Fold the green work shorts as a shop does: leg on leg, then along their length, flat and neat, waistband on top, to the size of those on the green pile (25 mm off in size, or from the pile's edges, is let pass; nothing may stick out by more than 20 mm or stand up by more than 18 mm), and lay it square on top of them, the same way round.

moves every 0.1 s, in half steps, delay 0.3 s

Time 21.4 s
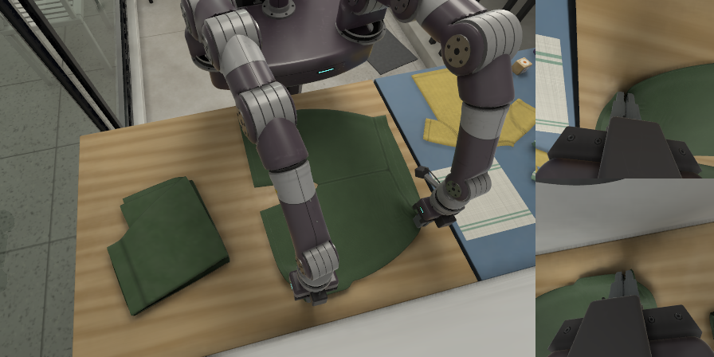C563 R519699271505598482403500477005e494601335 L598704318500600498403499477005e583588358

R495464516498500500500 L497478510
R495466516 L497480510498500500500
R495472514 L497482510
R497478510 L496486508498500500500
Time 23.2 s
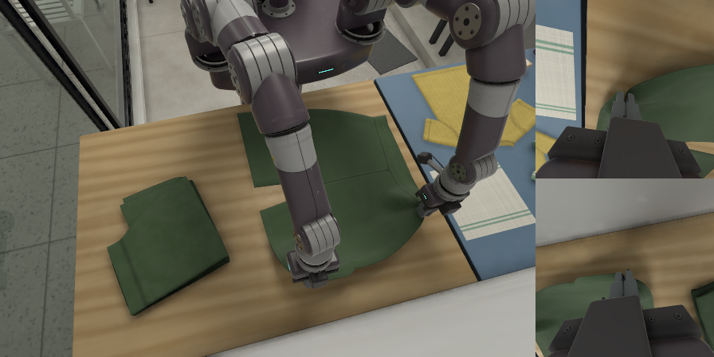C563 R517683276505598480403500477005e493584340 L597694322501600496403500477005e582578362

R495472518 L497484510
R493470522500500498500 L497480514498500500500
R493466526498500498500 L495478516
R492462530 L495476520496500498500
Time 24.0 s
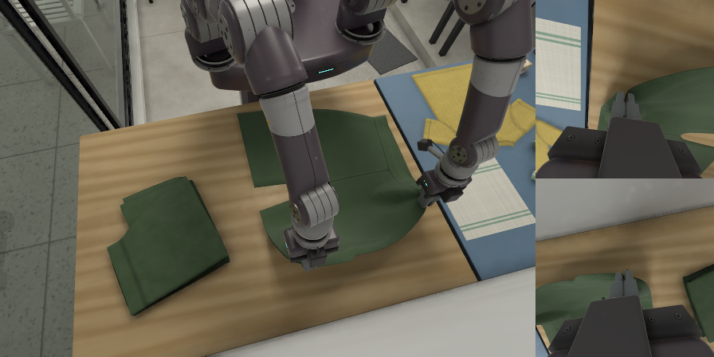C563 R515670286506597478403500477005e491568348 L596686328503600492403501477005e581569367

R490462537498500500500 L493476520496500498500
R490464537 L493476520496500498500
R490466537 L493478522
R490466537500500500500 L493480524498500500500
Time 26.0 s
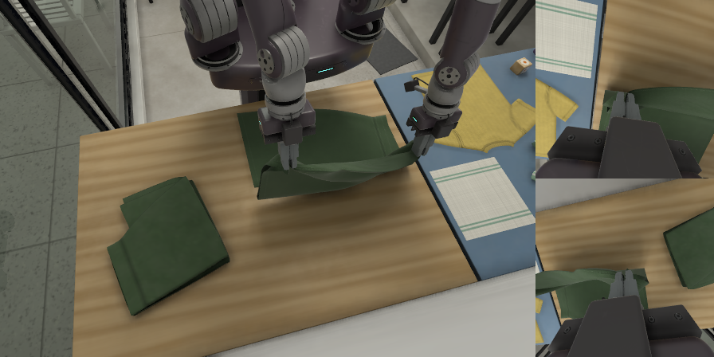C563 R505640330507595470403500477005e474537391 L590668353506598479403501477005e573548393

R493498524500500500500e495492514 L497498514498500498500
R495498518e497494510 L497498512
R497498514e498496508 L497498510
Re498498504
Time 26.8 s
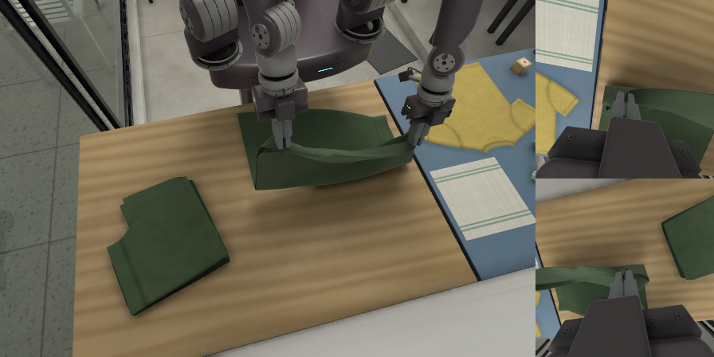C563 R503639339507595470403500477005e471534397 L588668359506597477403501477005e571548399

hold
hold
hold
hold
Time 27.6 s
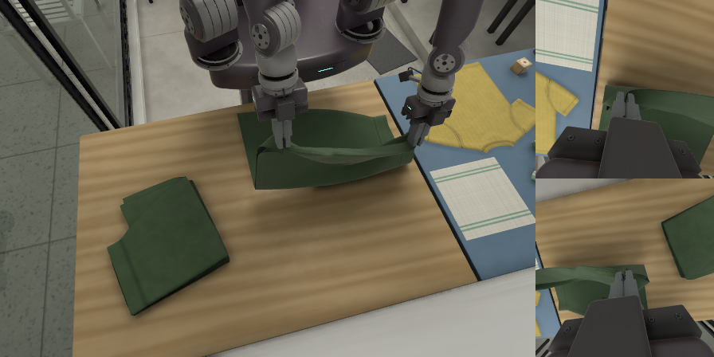C563 R503639339507595470403500477005e471534397 L588668359506597477403501477005e571549399

hold
hold
hold
hold
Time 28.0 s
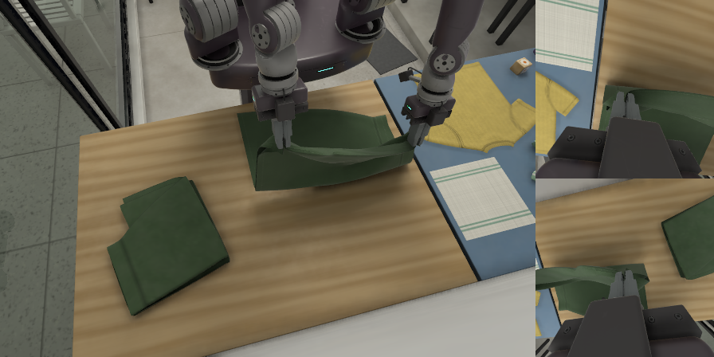C563 R503639339507595470403500477005e471534397 L588668359506597477403501477005e571549399

hold
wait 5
R500498498 L500498498 B499500500
R500498496 L500498496 B498500500
R500500494 L500498494 B496501500
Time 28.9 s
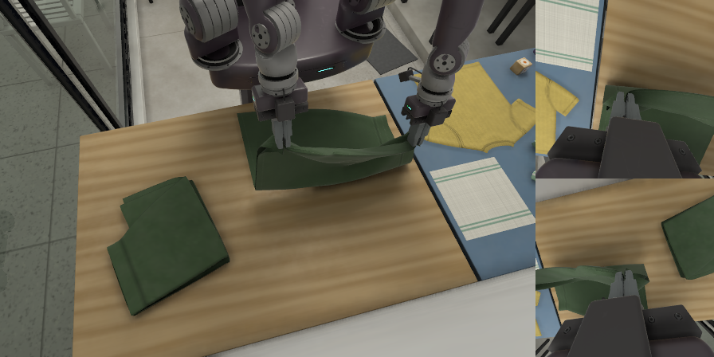C563 R503639339507595470403500477005e471534397 L588668359506597477403501477005e571549399

R500498492 L500498492498500500500 B495501500
R499498490 L501498490 B493501500
R499498488 L501496486 B492501500
R499498484 L499498484 B491501500
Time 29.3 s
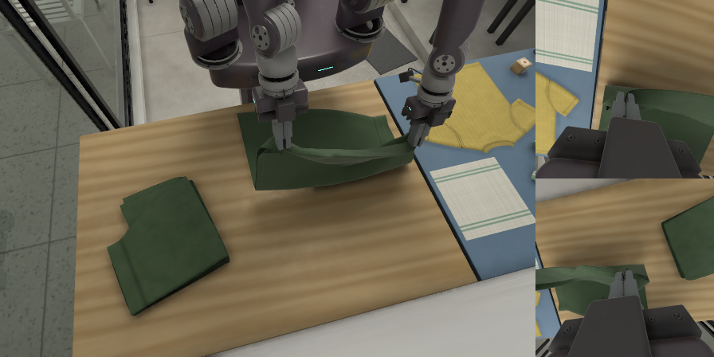C563 R503639338507595470403500477005e472534397 L589668359506597477403501477005e571549399

R501498482498500500500 L501498482 B490501500
R501498480 L501496478 B489501500
R501496478 L501498478 B488501500
R503498476 L503498476 B487501500
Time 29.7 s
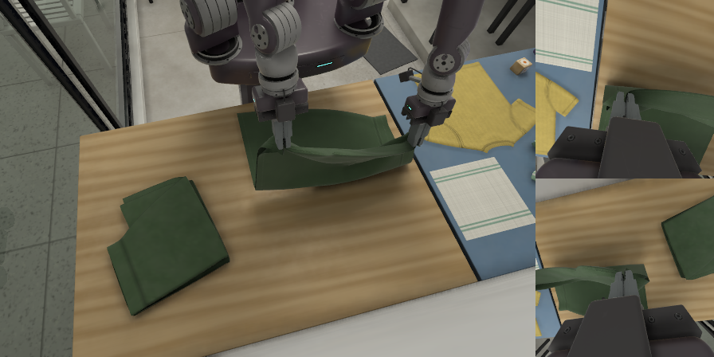C563 R503639339507595470403500477005e473535398 L589668359506597476403500477005e572549400

R503498476 L503496476 B486502500
R503498476 L501496474 B486502500
R503496472 L503498472 B485502500
R500498470 L502498470 B484502500
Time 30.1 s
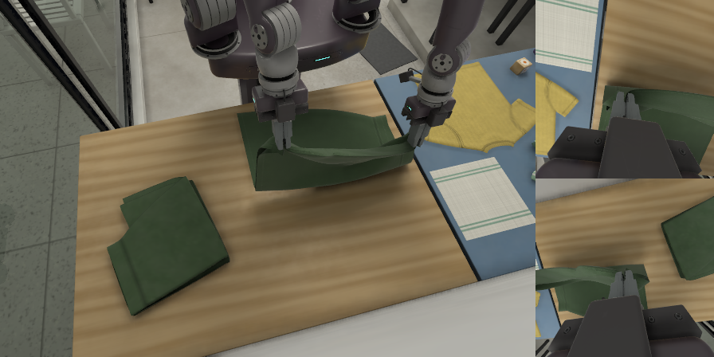C563 R503639339507595470403500477005e474536400 L588668359506597477403500477005e572549401

R503498472 L502496470 B484502500
R503496472 L502496470 B484502500
R502498470 L502498470 B484502500
R502498470 L502498470 B484502500
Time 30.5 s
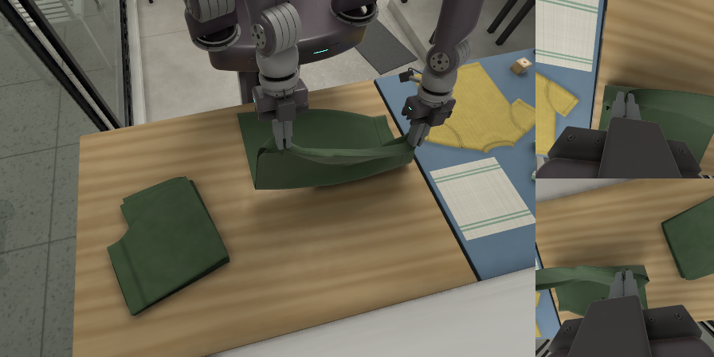C563 R503639339507595470403500477005e475537402 L589668359506597477403500477005e573550402

R502498470 L502498470 B484502500
R502498470 L502498470 B484502500
R503496472 L501498472 B484501500
R501496472 L501496472 B485501500
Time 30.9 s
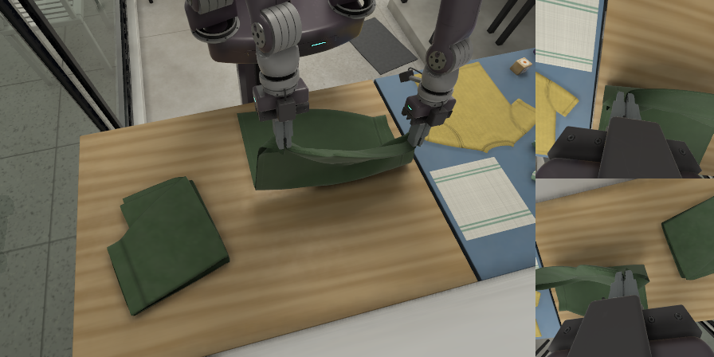C563 R503639339507595470403500477005e476539404 L589668359506597477403500477005e572552406

R501498474 L501496474 B486502500
R503498474 L503498474 B486502500
R503498476 L505498476 B487502500
R501498478 L503496478 B488501500
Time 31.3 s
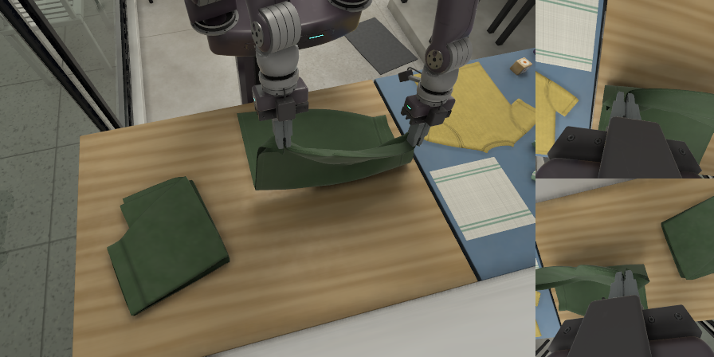C563 R503639339507595470403500477005e476541406 L588668359506597476403501477005e571554409

R501498480 L501498480 B489501500
R501498482 L499498480 B489501500
R501498484 L499498484 B491501500
R501496488 L501496488 B492501500
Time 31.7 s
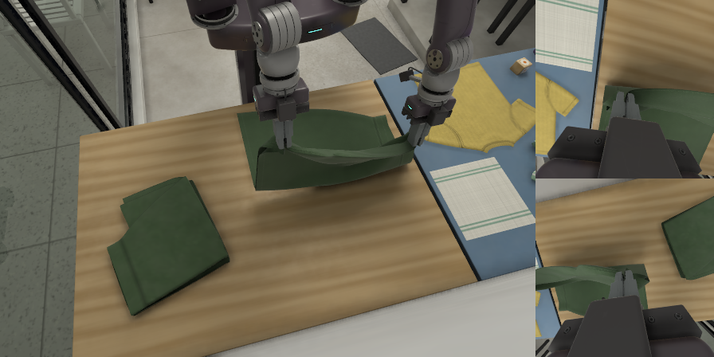C563 R503639339507595470403500477005e476543408 L588668359506597476403501477005e571556412

R499498490 L501496488 B493501500
R500498492 L500498492 B494501500
R500498494 L500498494 B496501500
R500498496 L500498496
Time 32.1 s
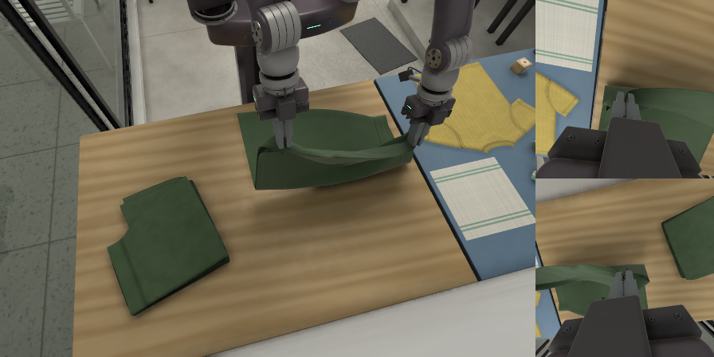C563 R503639339507595470403500477005e476544410 L588668359506597476403501477005e570557414

B499500500
R500498498 L500498498
R498498498 L498498498 B498500500
R498496496 L498496496 B497501500
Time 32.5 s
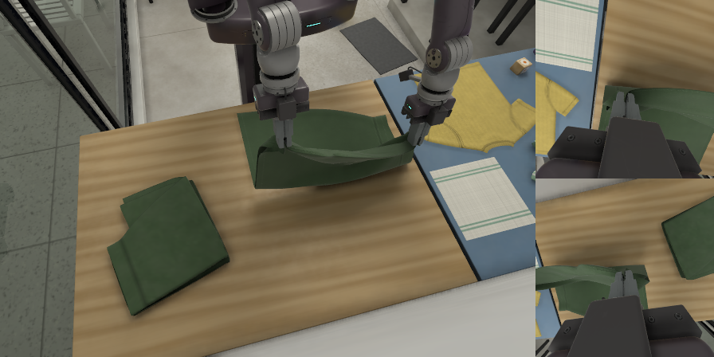C563 R503639339507595470403500477005e477544410 L589668359506597476403501477005e570558415

R496496494 L498496494 B495502500
R496496490 L498498490 B494503500
R497498486 L497498486 B493504500
R497498482 L497498482 B491504500
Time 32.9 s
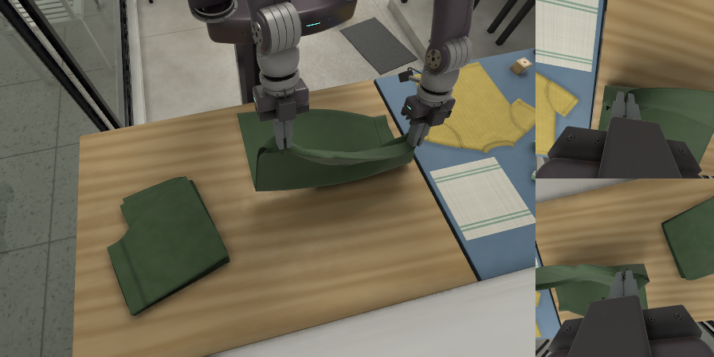C563 R503639339507595470403500477005e477545410 L588668359506597476403501477005e570558416

R495498480 L495498480 B490504499
R493498480 L493498480 B489505499
R493498476 L493496476 B488505500
R495496474 L495496474 B487505501
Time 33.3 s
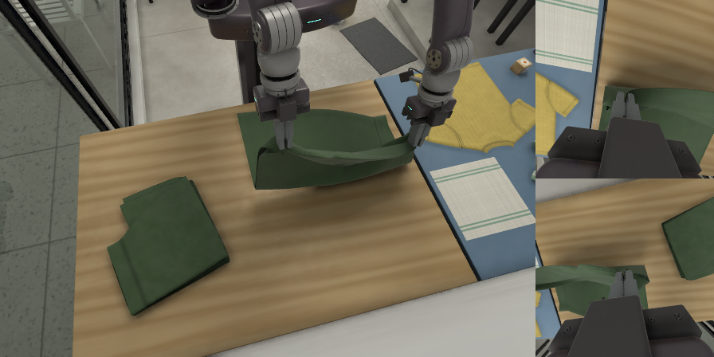C563 R503639338507595470403500478005e477547412 L588668358506597477403501477005e571560418

R495498474 L495498474 B486506500
R495498472 L495498472 B486507500
R495496472 L495498470 B486506500
R495496472 L495496470 B486506500
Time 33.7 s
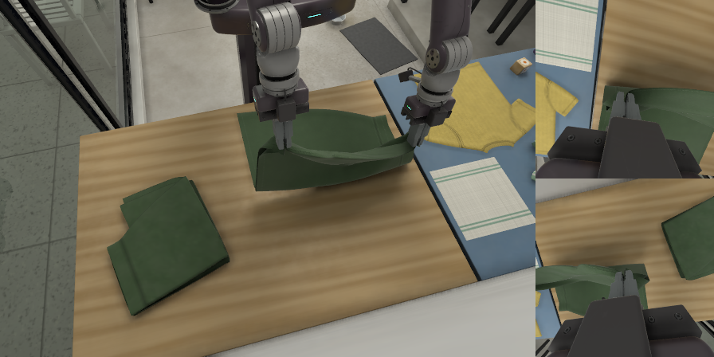C563 R502639338507595470403500477005e479549414 L588668359506597477403501477005e571563421

R493498470 L493496470 B485507500
R493498470 L491498472 B485507500
R495498472 L495498472 B486506500
R495496472 L495496472 B486506500
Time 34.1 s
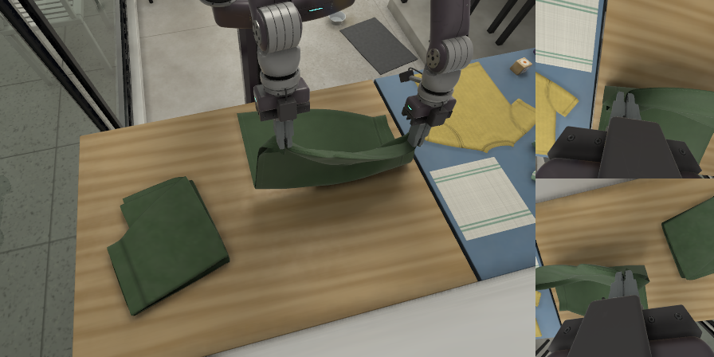C563 R503639338507595470403500477005e480553416 L588668358506597477403501477005e571567425

R493498474 L493498472 B487506500
R493498476 L493498476 B488505500
R495498478 L495496478 B488505500
R495498478 L495498478 B489505500
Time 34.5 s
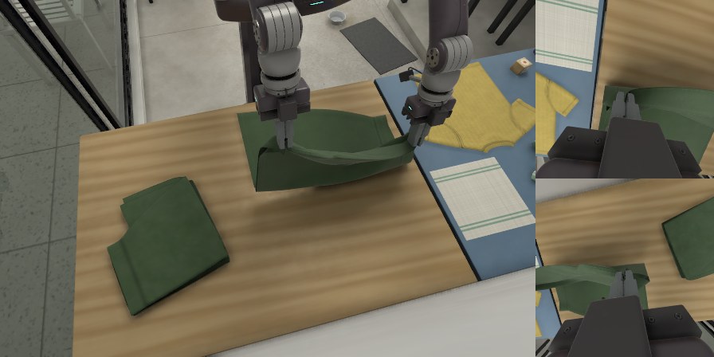C563 R503639339507595470403500478005e481557418 L588668358506597477403501477005e572572428

R495496484 L497498484 B490504500
R497498486 L497496484 B492503500
R497498486 L495498488 B493503500
R495498488 L496498490 B494503500
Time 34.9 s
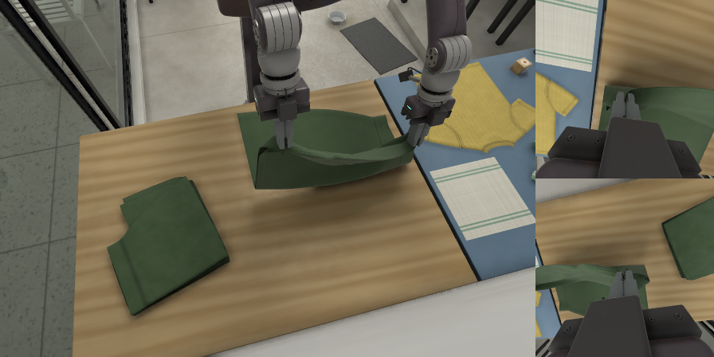C563 R503639339507595470403500478005e482560420 L589668359506597477403501477005e572576431

R498498494 L498498494 B496502500
R498496498 L500496496 B498501500
R498498500
hold
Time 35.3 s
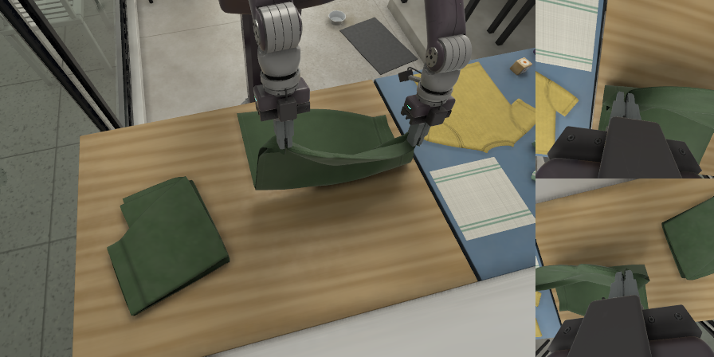C563 R503639339507595470403500478005e482562421 L589668359506597476403501477005e572578433

hold
hold
hold
hold
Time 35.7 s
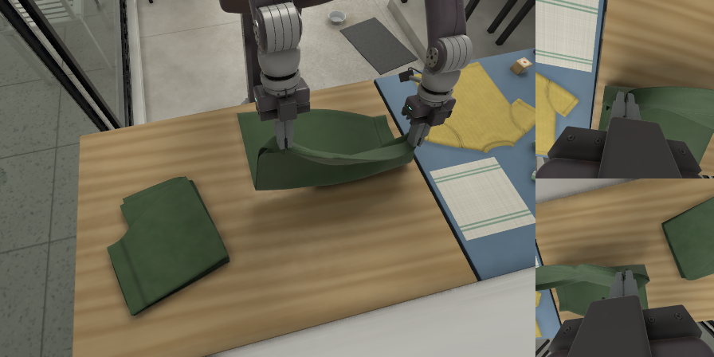C563 R503639338507595470403500478005e482563421 L589668358506597476403501477005e572578433

R500500502
Re502500494 L500500502e502502496
Re502492492 Le502498494
Re502488492 Le502496492
R498500504e501488490 Le502494492
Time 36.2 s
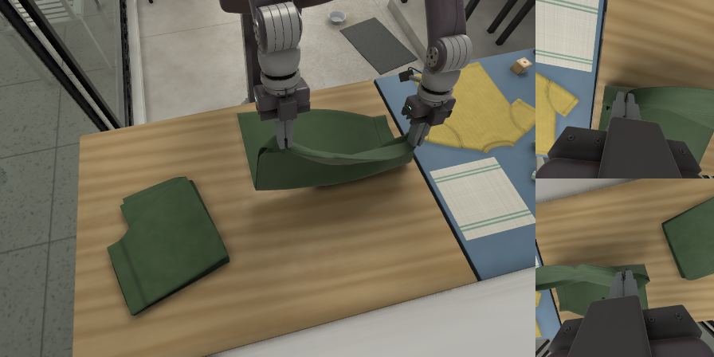C563 R503639338507595470403500478005e482562421 L589668358506597476403501477005e572578432

Re501484490 Le502492492
Re503482488 Le501492490
Re503482488 Le501492490
Re503484488 Le501494490
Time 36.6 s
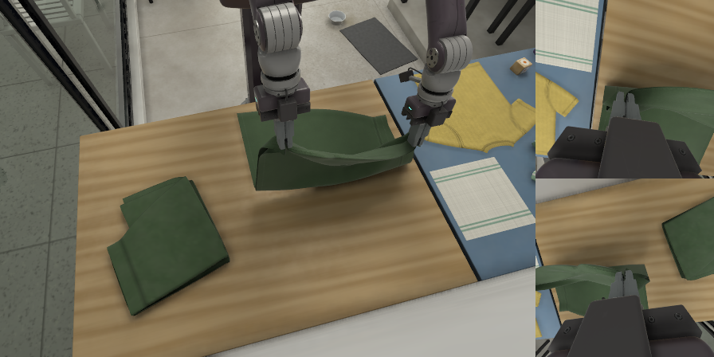C563 R503639339507595470403500478005e483558419 L589668359506597477403501477005e573575431

R498498502e503486488 Le502494492
Re503486488 Le502496492
Re503486490 L498496502e502496492
Re503490490 Le502498494
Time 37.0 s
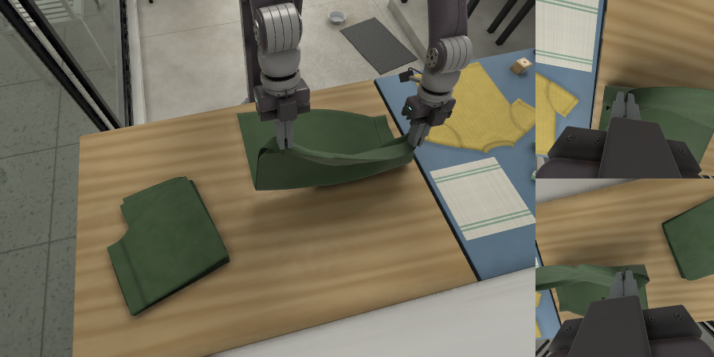C563 R503639338507595470403500478005e483554417 L589668359506597477403501477005e573573429

R500496502e502494494 L500496502e502500496
Re502498496 Le502502496
hold
hold
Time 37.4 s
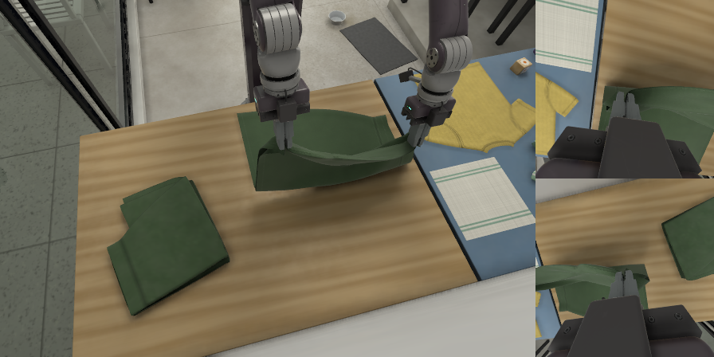C563 R503639339507595470403500477005e484550416 L588668358506597476403501477005e573571428

hold
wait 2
R496494508 L498496506498500500500
R495492514498500500500 L499496510
R495494518496500498500 L499496514498500500500
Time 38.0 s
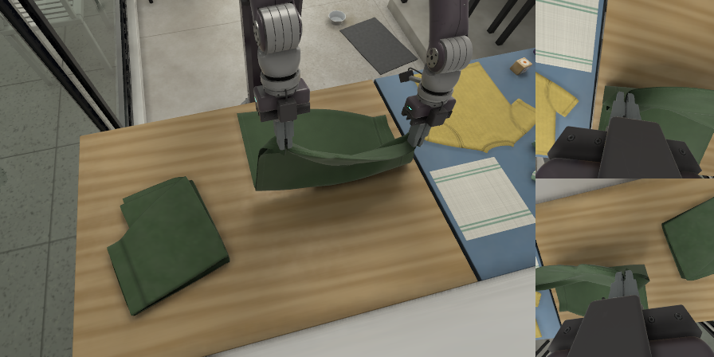C563 R503639338507595469403500477005e484550416 L589668358506597476403501477005e573571428

R495498522496500498500 L497496516496500500500
R493498526494500498500 L497498518494500500500
R492500530492500498500 L497500518494500498500
R492502532492500498500 L495502520494500498500
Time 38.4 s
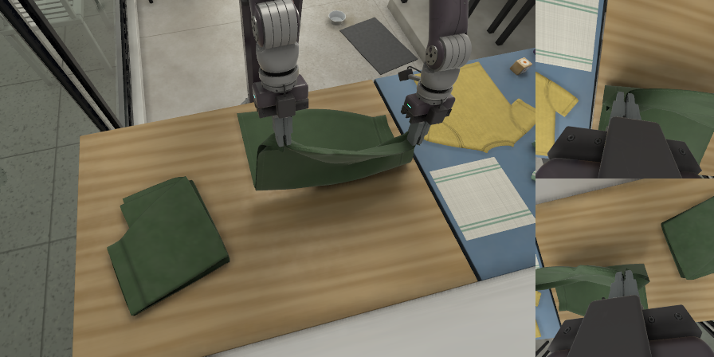C563 R502639342508594467403500477005e483546418 L588668361506596474403500477005e573568429

R492504536492500498500 L493502522494500498500
R490504541492500498500 L493502524492498498500
R488506543490500499500 L495504526492498498500
R486510545488500499500 L495506526492500496500
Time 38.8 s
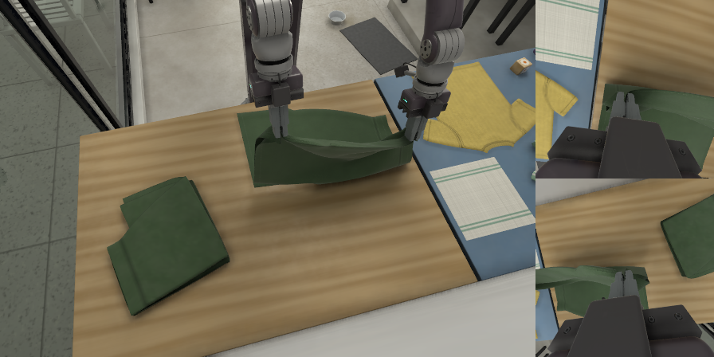C563 R500640347509592462403500477005e482541423 L587669364507595470403500477005e573564431

R486510547488502499500 L493506528490500497500
R488510545488500499500 L493508528490500497500
R490514547488500497500 L495508526490500499500
R488518549488502497500 L493508524490500499500
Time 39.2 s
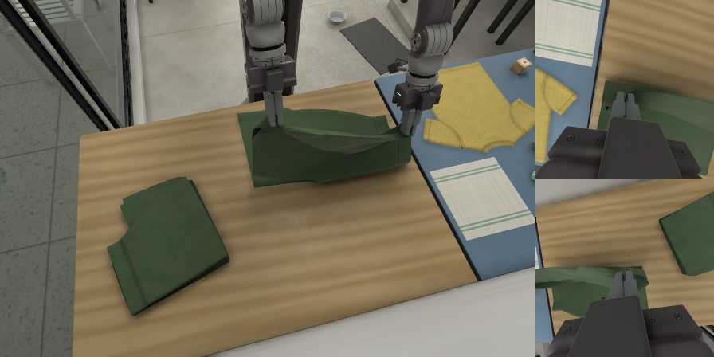C563 R498642358510588453403500477005e480537429 L586670370509592463403500477005e572560432

R489522551490500499500 L493510526490500497500
R488524547490500499500 L493512526490498495500
R492520532494500498500 L495514522492498494500
Re497512514 L497510514496500498500e482564589
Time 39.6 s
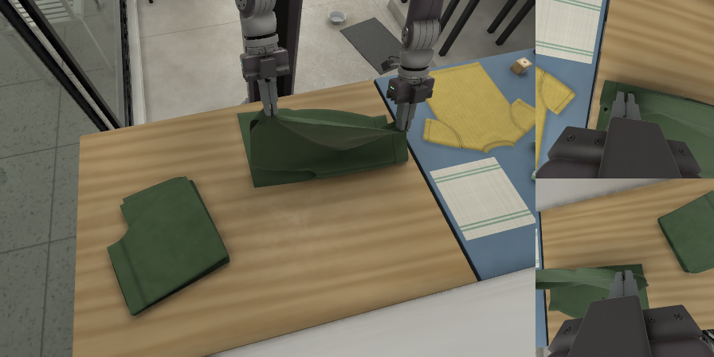C563 R496645366513583446403500477005e476547446 L585672375509590456403499478005e572561437

Re500500498 L498502504498500500500e482560589
R500502504500500500500e502498498 Le482560589
L498498506e482560589
Le482560589
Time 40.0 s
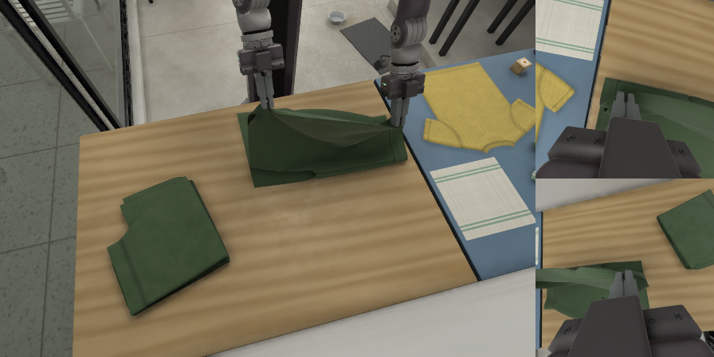C563 R495648371514581443403500477005e474552452 L584675378512587452403500477005e571563438

Le482560589
Le482560589
Le482560589
R502498500e502498494 Le482560589
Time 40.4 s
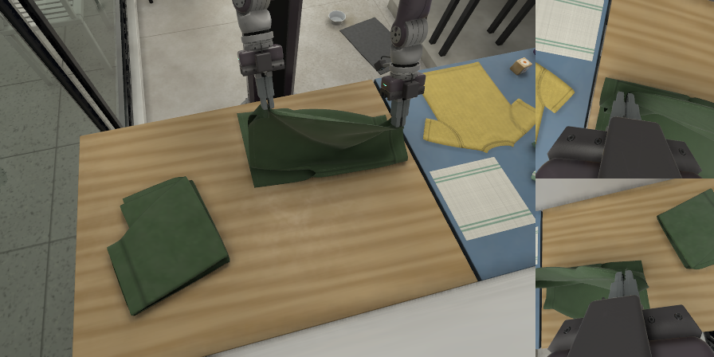C563 R495648371514581443403500477005e474552452 L584675378512587452403500477005e571562438

Re502498494 Le482560589
Le482560589
Le482560589
Le482560589
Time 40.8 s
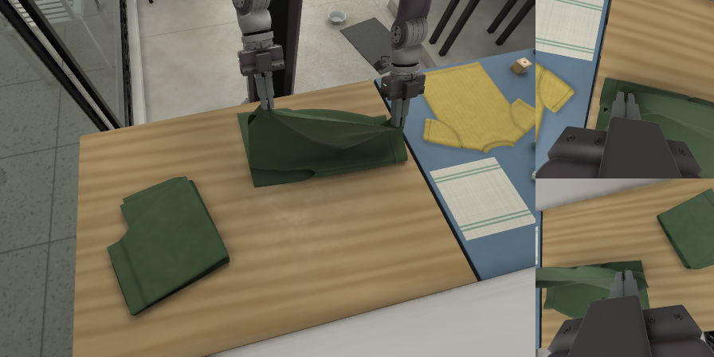C563 R495648371514581443403500477005e474552452 L584675378512587452403500477005e571562438

Le482560589
hold
hold
hold
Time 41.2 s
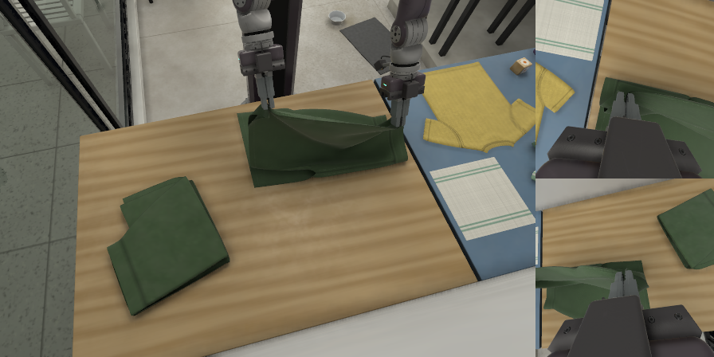C563 R495648371514581443403500477005e474552452 L584675378512587452403500477005e571562438

hold
hold
hold
hold
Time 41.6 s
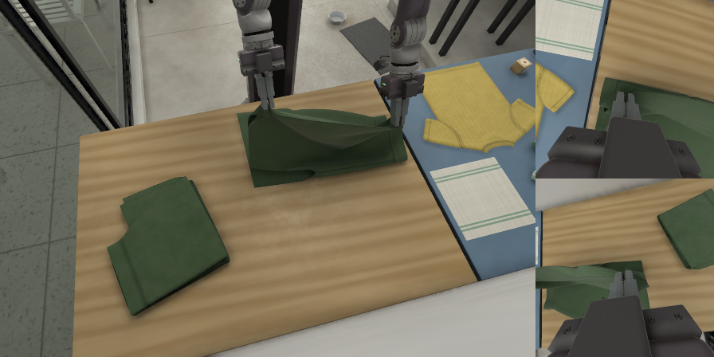C563 R495648371514581443403500477005e474552452 L584675379511587452403500477005e571562438

R500496498 L500496500
R502494494498500500500 L502494498498500500500
R503492490 L502494494
R503490484498498500500 L502492494496502498500
R503490480496498500500 L502490492
R505490476496498498500 L503490488496502500500
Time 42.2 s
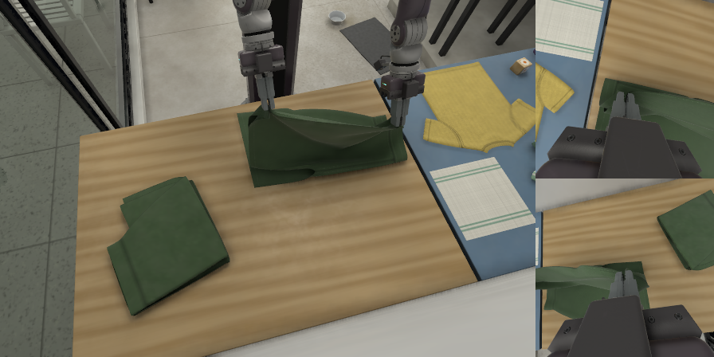C563 R495648370514580442403500477005e475552451 L584674378511587451403500477005e571562438

R505490476496498498500 L503492488496502500500
R505492476496498500500 L501494488496502498500
R505494478496498500500 L501494490496502498500
R505496478496500498500 L503496490494500500500
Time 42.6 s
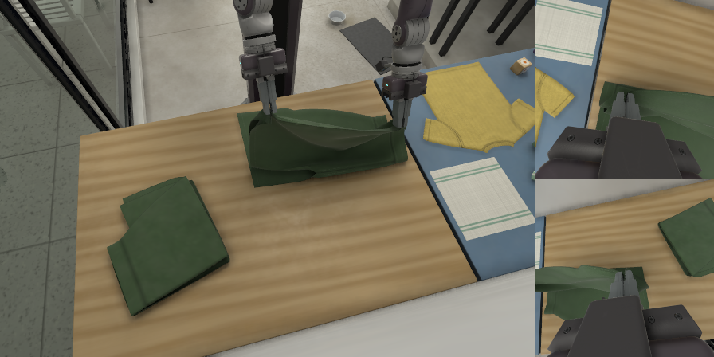C563 R497646364515579440403500476005e475551447 L585673375511585449402500479005e572563438

R505496478494500498500 L503498490496500500500
R507498478 L503498488496500498500
R507502478496500498500 L503496488
R505504480496500498500 L501498488496500500500
